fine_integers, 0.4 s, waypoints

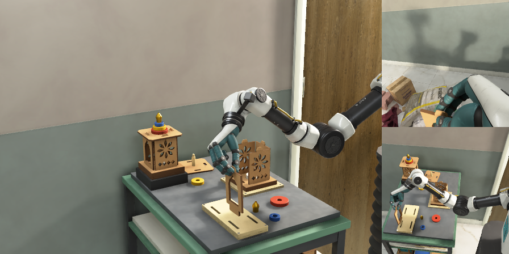R 672 -99 207, -6 66 -75, 100 9 0, 1, tips 15 40 124, 23 56 125, 6 55 126, -9 41 58, -21 41 53. Base. Camera 1238 1063 748, -34 -89 -31, -93 37 -2
67219,-9857,20679,-17014,-18685,-6495,66,1488,3992,12440,2339,5573,12507,597,5542,12561,-945,4095,5779,-2140,4070,5299,0,0,0

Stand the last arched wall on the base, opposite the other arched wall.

67233,-9867,21571,-16992,-18664,-6488,0,1698,6073,11598,2167,4690,12145,497,4343,11961,-1010,4359,5537,-2130,4135,5152,14,25,1
